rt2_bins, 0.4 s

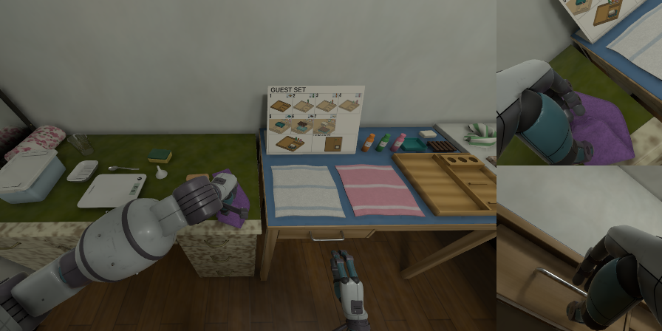R 465 -312 656, 97 1 -24, 24 0 97, 26, tips 21 35 153, 30 81 154, 5 81 154. L 588 65 832, 10 -1 -100, -98 16 -10, 42, tips 21 -27 153, 30 -89 154, 6 -89 154. Base. Head 0 46. Camera 217 0 1393, 70 0 -72, 0 -100 0

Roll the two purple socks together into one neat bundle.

0 128 128 128 128 128 128 199 128 128 128 128 128 128 128 128 128 126 128 123 126 126 121 175 128 124 128 128 130 128 128 130 128 128 128 128 128 128
